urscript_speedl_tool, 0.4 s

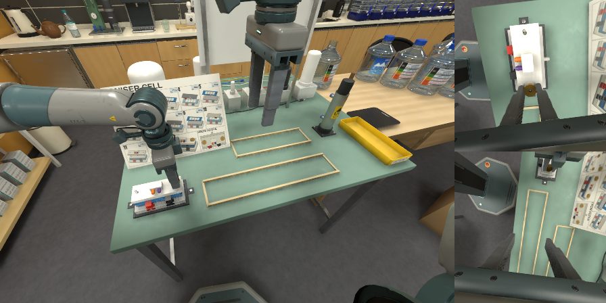R 75 216 344, 0 100 0, -27 0 96, 68. L -166 456 321, 0 100 0, -32 0 95, 25. Base. Camera 1334, 0 71 70, 100 0 0

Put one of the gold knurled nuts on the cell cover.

speedl(in_tool([0.001, 0.000, 0.000, 0.00, 0.00, 0.00]), a=5) # right
rq_move(119) # right
speedl(in_tool([-0.002, -0.001, -0.005, 0.00, 0.00, 0.01]), a=5) # left
rq_move(181) # left
set_base([0.000, 0.000, 0.000])
